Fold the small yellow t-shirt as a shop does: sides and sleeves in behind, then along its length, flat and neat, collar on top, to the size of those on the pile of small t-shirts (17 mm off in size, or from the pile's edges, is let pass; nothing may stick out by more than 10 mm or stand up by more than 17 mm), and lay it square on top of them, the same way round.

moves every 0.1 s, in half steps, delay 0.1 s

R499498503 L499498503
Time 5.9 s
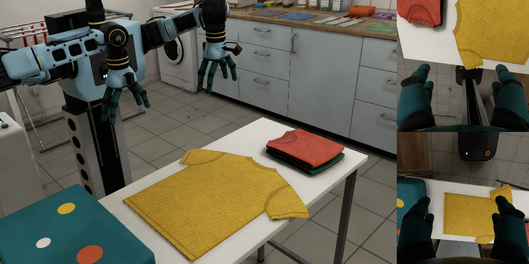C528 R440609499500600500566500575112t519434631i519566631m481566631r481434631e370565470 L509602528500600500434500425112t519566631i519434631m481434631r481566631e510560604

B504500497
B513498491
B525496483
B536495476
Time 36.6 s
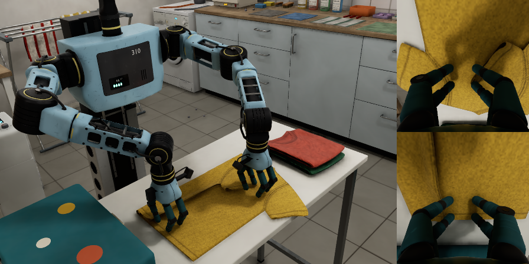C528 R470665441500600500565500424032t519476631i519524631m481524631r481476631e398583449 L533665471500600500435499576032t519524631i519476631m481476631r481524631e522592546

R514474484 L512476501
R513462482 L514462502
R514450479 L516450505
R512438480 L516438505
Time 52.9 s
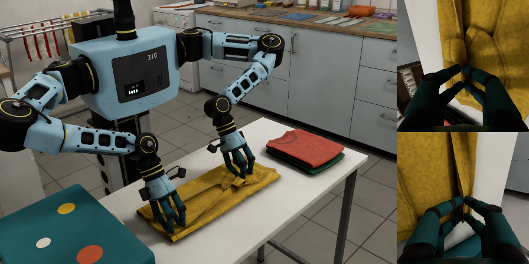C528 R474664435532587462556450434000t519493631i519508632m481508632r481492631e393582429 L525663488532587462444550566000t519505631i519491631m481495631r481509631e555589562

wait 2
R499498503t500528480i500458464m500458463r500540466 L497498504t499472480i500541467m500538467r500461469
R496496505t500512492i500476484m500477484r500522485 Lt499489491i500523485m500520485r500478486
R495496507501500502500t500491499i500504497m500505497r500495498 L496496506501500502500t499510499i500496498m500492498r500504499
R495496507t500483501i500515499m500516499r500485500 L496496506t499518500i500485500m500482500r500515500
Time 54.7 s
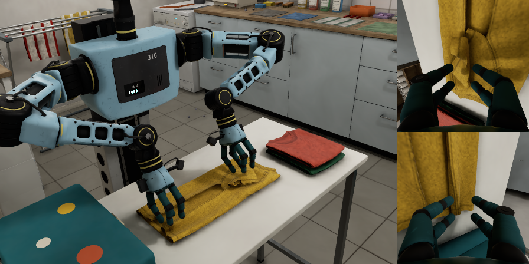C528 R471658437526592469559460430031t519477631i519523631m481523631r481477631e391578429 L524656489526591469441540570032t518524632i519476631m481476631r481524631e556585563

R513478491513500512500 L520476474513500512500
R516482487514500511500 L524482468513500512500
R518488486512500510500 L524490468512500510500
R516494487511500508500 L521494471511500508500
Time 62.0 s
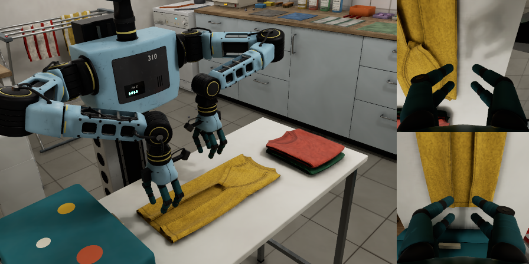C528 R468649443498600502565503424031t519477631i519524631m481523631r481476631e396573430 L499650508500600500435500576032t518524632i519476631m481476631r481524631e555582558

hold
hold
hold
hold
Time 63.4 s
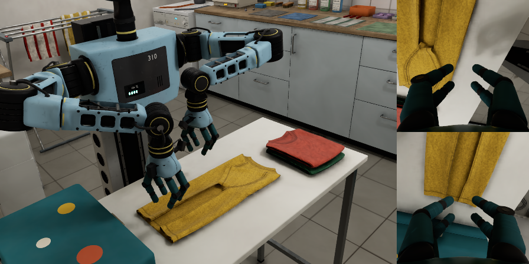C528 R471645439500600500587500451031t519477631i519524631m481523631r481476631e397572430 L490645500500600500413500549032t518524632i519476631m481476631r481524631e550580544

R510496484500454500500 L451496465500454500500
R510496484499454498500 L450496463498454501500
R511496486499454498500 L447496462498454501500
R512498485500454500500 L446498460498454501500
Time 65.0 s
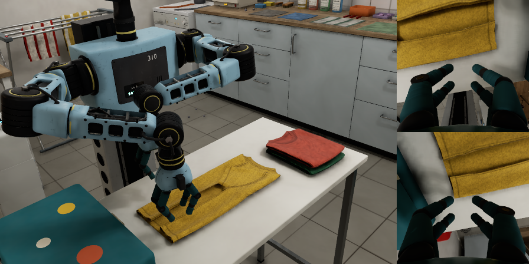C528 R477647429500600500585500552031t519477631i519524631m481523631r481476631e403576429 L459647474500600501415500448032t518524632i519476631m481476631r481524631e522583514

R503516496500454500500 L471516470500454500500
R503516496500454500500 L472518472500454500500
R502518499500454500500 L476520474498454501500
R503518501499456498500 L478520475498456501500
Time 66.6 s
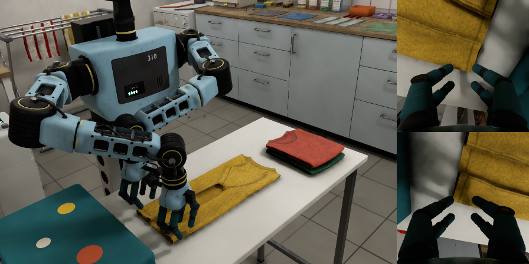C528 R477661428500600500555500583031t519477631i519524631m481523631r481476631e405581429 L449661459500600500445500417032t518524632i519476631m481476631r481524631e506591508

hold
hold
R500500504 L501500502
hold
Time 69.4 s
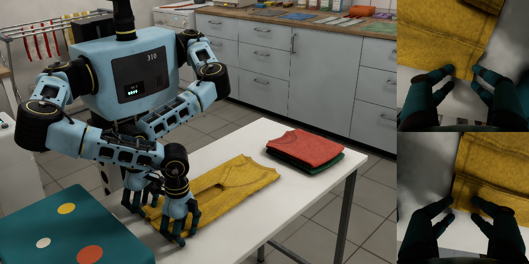C528 R478667429500600500555500583028t519478631i519522631m481522631r481478631e408584430 L450667459500600500445500417028t518522631i519478631m481478631r481522631e506594508

R508502512t500504500i500496500m500495500r500504500 L508504512t500496501i500504501m500505500r500495500
R508502512t500504500i500497501m500495500r500504500 L508504512i500503501m500505500r500495500
R506502512t500504500i500497501m500495500r500504500 L508504512t500496500i500503501m500505500r500495500
R506502512t500504500i500497501m500495500r500504500 L508504512500500500500t500495500i500503501m500505500r500495500
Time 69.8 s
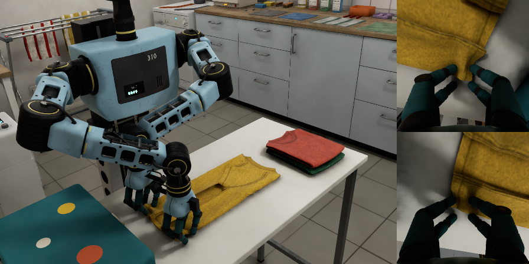C528 R480667431499600500555500583018t519482631i519516630m481516631r481482631e409584430 L451667460500600500445500417018t518518631i519484630m481483631r481516631e508594509

R505502511t500504500i500497501m500495500r500504500 L507504510t500494500i500503501m500505500r500495500
R505502509t500504500i500497501m500495500r500504500 L506504508i500503501m500505500r500495500
R504502507t500505500i500497501m500495500r500504500 Lt500495500i500503501m500505500r500495500
Rt500505500i500497501m500495500r500504500 Lt500494500i500503501m500505500r500495500
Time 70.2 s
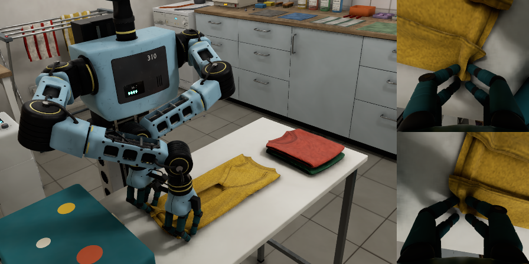C528 R480667432499600500555501583009t519486631i519511630m481510631r481487631e410584430 L452667462500600499445500417008t518513631i519489630m481489631r481511631e509593509

Rt500505500i500497501m500495500r500504500 Lt500498500i500504501m500505500r500495500
Rt500506500i500496500m500495500r500504500 L502504504t500500499i500505500m500505500r500495500
Rt500502499i500495500m500495500r500499500 Li500506500m500505500r500495500
Rt500501499i500497500m500495500 Li500500499m500506499r500494499
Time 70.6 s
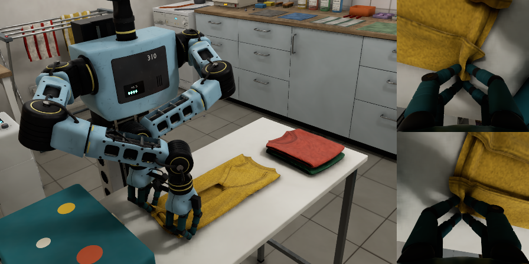C528 R480667432499600500555501583004t519489632i519509631m481505631r481491631e410584430 L452667462500600499445500417006t518513632i519491632m481493632r481507632e509593509

Rt500509497i500491496m500491496r500509497 Lm500507499r500494499
Rt500522489i500473483m500475482r500528484 Lt500486494i500519490m500520489r500480489
Rt500531480i500461467m500463466r500541468 Lt500475486i500535476m500535473r500465473
Rt500533477i500458462m500461461r500543463 Lt500468479i500544462m500544457r500456457
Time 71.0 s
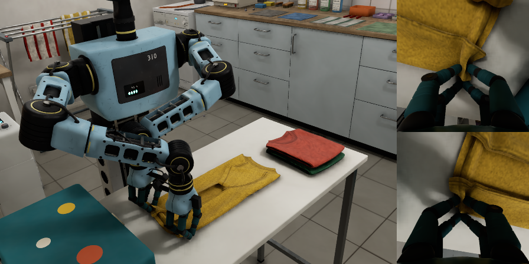C528 R481667432499600500555500583001t519490631i519507631m481502630r481491630e410584430 L452667462500600500445500417003t518512630i519492630m481495632r481505632e509593509

Lm500543459
Ri500459463m500462462 Li500542463m500542459r500457459
R501500502 L501500502
R501484502 L504484503499500503500r500458459
R504466503496500502500 L504466503497500504500
R505452504 L506452504496500505500
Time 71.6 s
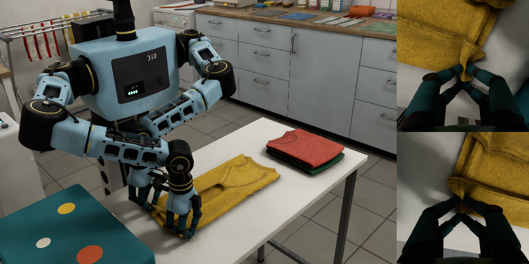C528 R481665432499600500555501583000t519490631i519506630m481501630r481492630e410583430 L452665462500600499445499417002t518512630i519494630m481496631r481504632e510592509

R506446508496500505500 L506446508496500505500
R508446512496500506500 L510446511496500505500
R510446511496500506500e521472505 L511448512496500506500
R514448513496500506500 L514448513
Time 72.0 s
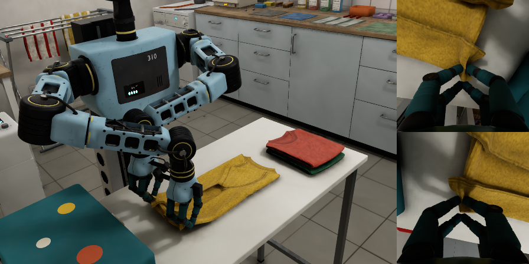C528 R482657433497600497555504583000t519490631i519506630m481501630r481492630e411579430 L453657463497600496445495417002t518512630i519494630m481496631r481504632e515588511

R516448514496500505500 L514450515496500506500
R518450518496500505500 L515450517
R519450520494500505500 L518452518496500505500
R522454520 L522454520496500505500
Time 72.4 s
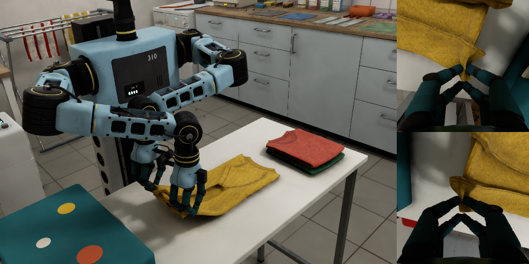C528 R485647436494600494555508583000t519490631i519506630m481501630r481492630e414575431 L456648465494600494445492417002t518512630i519494630m481496631r481504632e520585513

R524454521496500506500 L524454521496500506500
R525456523496500506500 L526456525496500506500
R526458525496500506500 L529458526
R530460528496500505500 L530460528497500504500
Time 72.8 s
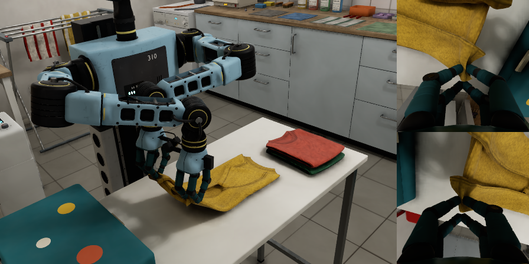C528 R488641439491599493555511583000t519490631i519506630m481501630r481492630e419572433 L460641468491599492446488417002t518512630i519494630m481496631r481504632e527582517

R531460529496500505500 L531462529497500504500
R533462530494500505500e546476524 L531464529496500505500
R533466530 L533466530496500505500
R534468532496500505500 L534468532496500505500
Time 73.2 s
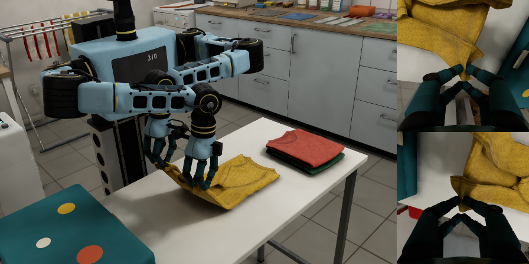C528 R494635443488599490555515583000t519490631i519506630m481501630r481492630e425568436 L465635473489599489446485417002t518512630i519494630m481496631r481504632e533579523

R532472533496500505500 L534472532496500506500
R523478524 L525480523
R514488513
hold
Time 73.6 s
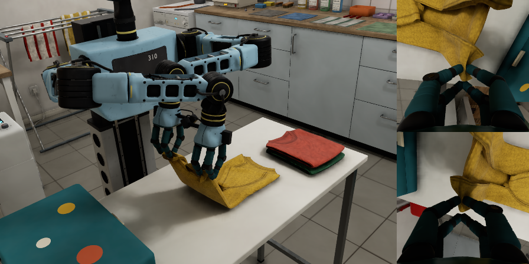C528 R498631447486598488554518582000t519490631i519506630m481501630r481492630e431567440 L470632477486598488446482418002t518512630i519494630m481496631r481504632e539579528

hold
hold
hold
B500501500
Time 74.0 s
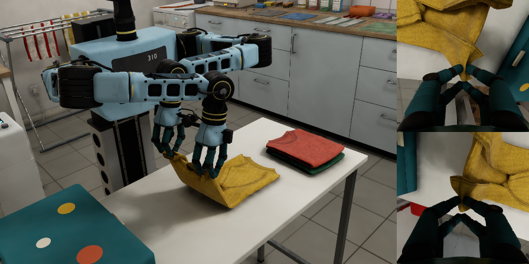C528 R498631447486598488554517582000t519490631i519506630m481501630r481492630e431567440 L469632476486598488446482418002t518512630i519494630m481496631r481504632e539579528

B500508500
B500522500
B501537500
B501548500
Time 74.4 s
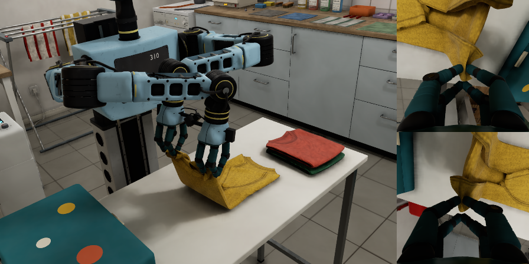C528 R503632451487598489554517582000t519490631i519506630m481501630r481492630e438567445 L475632481486598488446483417002t518512630i519494630m481496631r481504632e546579533

B501555499
B500557499
B500553499
B500544500
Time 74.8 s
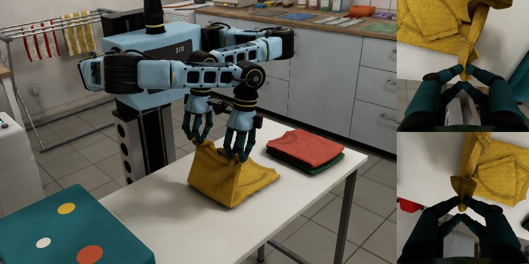C528 R523631467486598488554518582000t519490631i519506630m481501630r481492630e455567460 L494632497486598488446482418002t518512630i519494630m481496631r481504632e563579548

B501531500
B501516500
hold
hold
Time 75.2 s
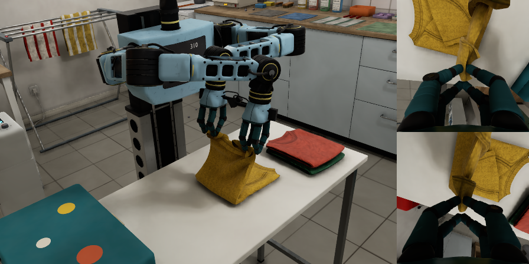C528 R529632472486598488554518582000t519490631i519506630m481501630r481492630e461567465 L501632502485598488446482418002t518512630i519494630m481496631r481504632e569579553

hold
hold
hold
hold
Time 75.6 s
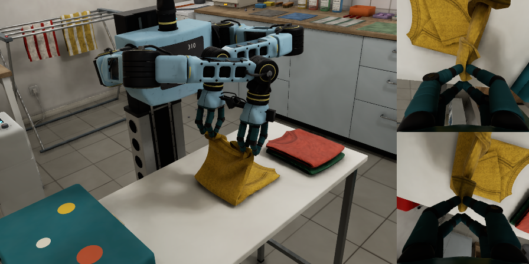C528 R529631472486598488554517582000t519490631i519506630m481501630r481492630e461567465 L500632502486598488446482418002t518512630i519494630m481496631r481504632e569579553

hold
hold
hold
R508508512497500504500 L508506512496500502500
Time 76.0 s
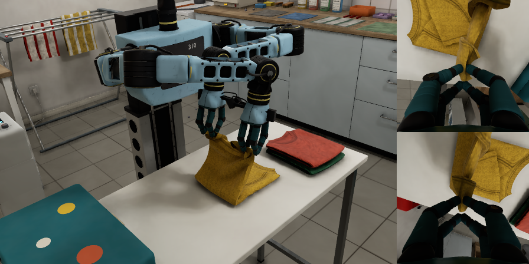C528 R528631472486598488554517582000t519490631i519506630m481501630r481492630e461567465 L500632502486598488446482418002t518512630i519494630m481496631r481504632e570579553

R519516520494498505500 L519516520496500505500
R526524525493498508500 L526522525493500508500
R529524526491498509500 L529526526493500508500
R526528525491500509500 L526526525493500508500
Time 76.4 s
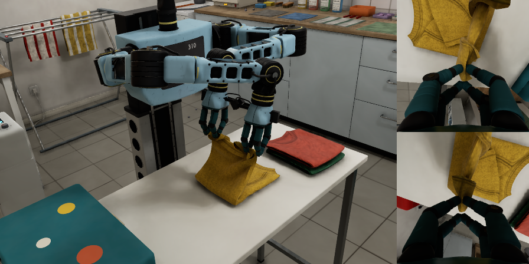C528 R532635475482597485553522582000t519490631i519506630m481501630r481492630e467569468 L503635504482597485447478418001t518512630i519494630m481496631r481504632e574581558

R523528524491500509500 L523530524493500508500
R521530523493500508500 L523530522493500508500
R521532523493500508500 L523532522493500508500
R520534521493500508500 L522534520493500508500
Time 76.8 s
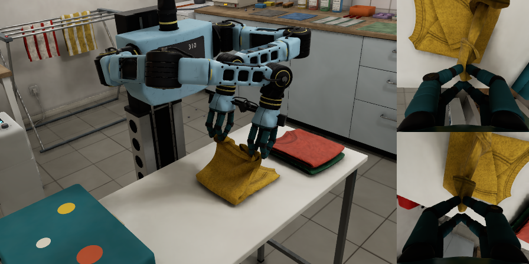C528 R536640478477596481552528581000t519490631i519506630m481501630r481492630e475572473 L507640508478596481448472419001t518512630i519494630m481496631r481504632e579585566

R519534520491500509500 L519534520492500511500
R518534518491500509500 L518536518492500511500
R518536518490500507500 L516536519493500508500
R515536517492500506500 L514538515493500508500
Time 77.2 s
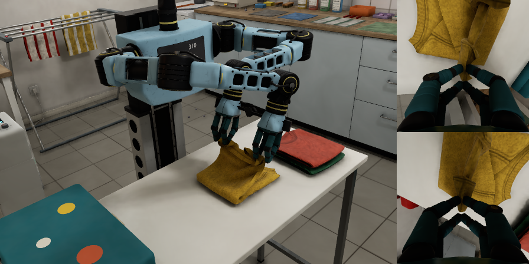C528 R539645481472593477550535579000t519490631i519506630m481501630r481492630e481576480 L511645511473593477450465421001t518512630i519494630m481496631r481504632e583590574

R512538514492500506500 L514538515493500508500
R511538512493500508500 L513538512491500509500
R511540512491498509500 L511540512491500509500
R510540511491498509500 L508540512491500509500
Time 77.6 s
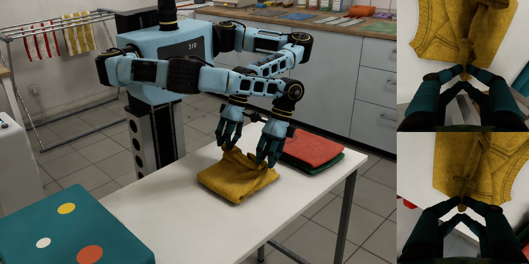C528 R542652483467591473548540578000t519490631i519506630m481501630r481492630e486582486 L513652513468591473452459422001t518512630i519494630m481496631r481504632e584594581

R507540510491500509500 L507540510493500508500
R506540508492500506500 L506542508493500508500
R504538507492500506500 L505540506493500508500
R500528504 L502528504
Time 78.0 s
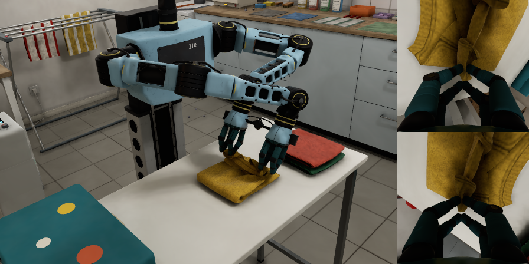C528 R543659484463588469546546576000t519490631i519506630m481501630r481492630e490588493 L514659514464588469454454424001t518512630i519494630m481496631r481504632e585598587

R499514503
L498504501498500501500
hold
hold
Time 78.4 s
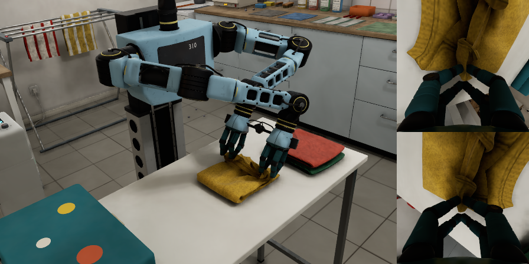C528 R543661485462587468546548575000t519490631i519506630m481501630r481492630e491590495 L515660514462587468455452425001t518512630i519494630m481496631r481504632e585599588

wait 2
R496498500 L496500500
R495500498 L495500498
R494500496
hold
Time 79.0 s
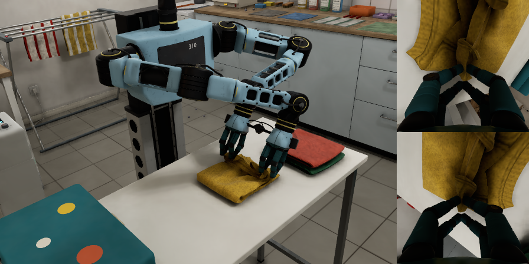C528 R543661485463587468546548575000t519490631i519506630m481501630r481492630e491590494 L514661514462587468455452425001t518512630i519494630m481496631r481504632e585599588

L496500500
hold
R496498502
hold
Rt500529481i500463469m500465468r500538469 L498498501t500472483i500537469m500538465r500461465
R499498503502500499500t500514492i500481487m500484487r500520487e501492506 L501498502502500499500t500487492i500519487m500520484r500480484
R502496504503500496500t500494499i500507499m500512499r500495499e501494502 L503496505504500495500t500505499i500493499m500492497r500508497
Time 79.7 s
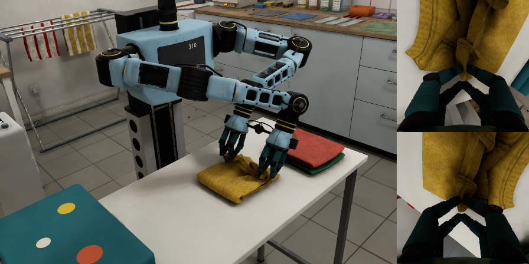C528 R543661485462587468546548575000t519490631i519506630m481501630r481492630e491589494 L514661514462587468455452425001t518512630i519494630m481495631r481504632e585599588

R504494507506500495500t500486500i500517501m500522501r500484501e499488498 L505496506505500493500t500512501i500482501m500481500r500519500
R504492507509500491500t500484501i500519502e495492485 L504492507506500490500t500513502i500480502
R503492505510500488500i500516502e491486478 L503492505510500488500
R502488504511500486500t500496501i500507501e483486466 L503488505511500486500t500503501i500493501
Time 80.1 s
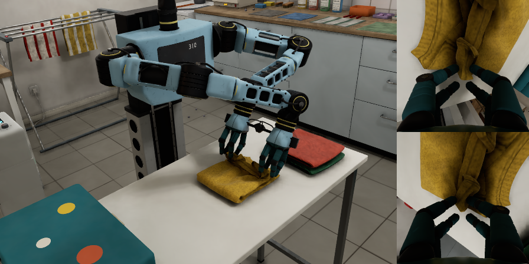C528 R544660486465589471547544577027t519477631i519521631m481519631r481480631e490587492 L516660515466589470453456424028t518523631i519479631m481480631r481519631e585598586

R502488504514500484500t500501500i500501500e481484463 L503488505514500484500i500499500
R502486504515500481500e476480456 L502486504515500481500t500499500
R502482504519500479500 L501484502519500479500
R498480501520500477500 L498482501520500477500e484470438
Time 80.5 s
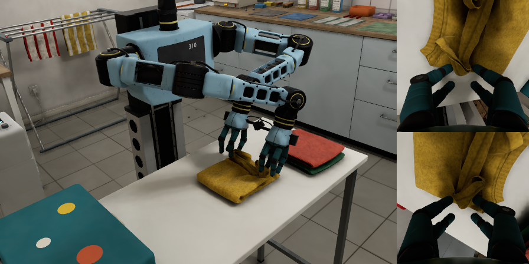C528 R545658486474594477551533580032t519476631i519524631m481523631r481476631e486584486 L516658516474594477449466421033t518524632i519475631m481477631r481523631e584595581

R493480499523500475500 L495480498522500473500
R488480495524500472500 L490480494524500472500
R487482491524500472500 L487482491524500472500
R483486488524500472500 L483486488524500472500
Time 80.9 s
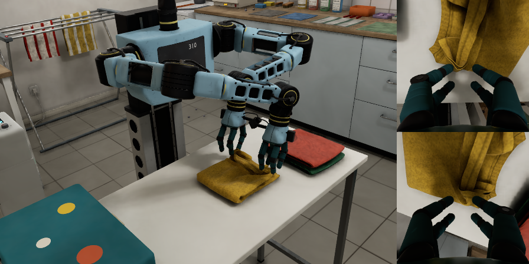C528 R545655486488599489554516583031t519476631i519524631m481523631r481476631e478580475 L516655516487599489446484417032t518524631i519476631m481476631r481523631e580590569

R483490488526500471500 L483492488523500470500
R484494490521500476500 L484496490520500474500
hold
L495498498
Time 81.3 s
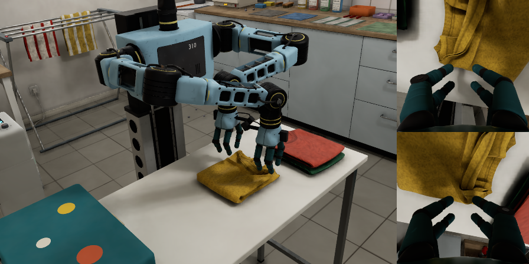C528 R543654484503600502555497584031t519476631i519524631m481523631r481476631e468581467 L514654514502600502445503417032t518524631i519476631m481476631r481523631e573588557

hold
hold
hold
hold
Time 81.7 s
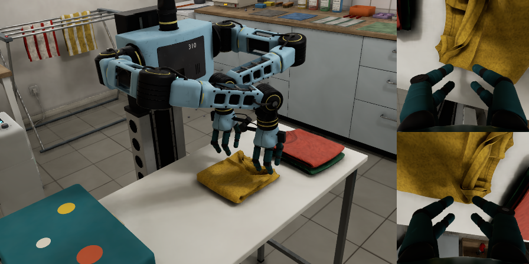C528 R543654484504600503555495584031t519476631i519524631m481523631r481476631e468581466 L514654514504600504445505417032t518524631i519476631m481476631r481523631e573587556

hold
R488500506502502499500 L498492510
R479500511504502498500 L497484520
R468500516505504497500 L496476531
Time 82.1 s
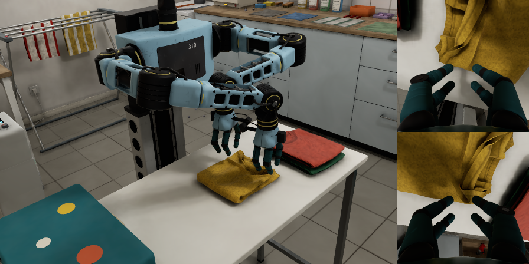C528 R542654485504600504555495583031t519476631i519524631m481523631r481476631e466581466 L514654514504600503445505417032t518524631i519476631m481476631r481523631e573587557

R465500520507504496500 L492470538
R462502522507506496500e469494482 L493464544
R462506522507506496500 L492462547
R463508521509506495500 L492462547
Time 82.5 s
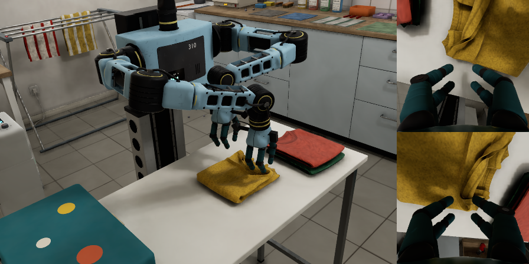C528 R537654488507600507557490582031t519476631i519524631m481523631r481476631e461580462 L513649520504600503445505417032t518524631i519476631m481476631r481523631e575584560

R467510519509506495500 L493464544
R472514516509506495500 L493466539
R479516515509506495500 L495472534
R484516513509506495500 L496482522
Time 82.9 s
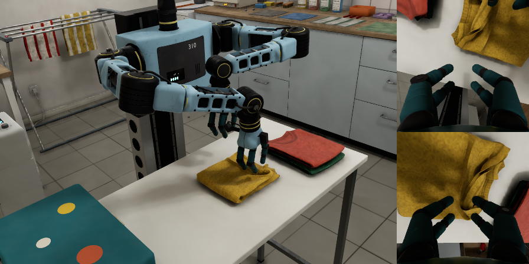C528 R532656490510599511560485579031t519476631i519524631m481523631r481476631e456581460 L512643527504600503445505417032t518524631i519476631m481476631r481523631e577582562

R489516510507506496500
R495516507507504496500
R498514505505504497500
R506510508
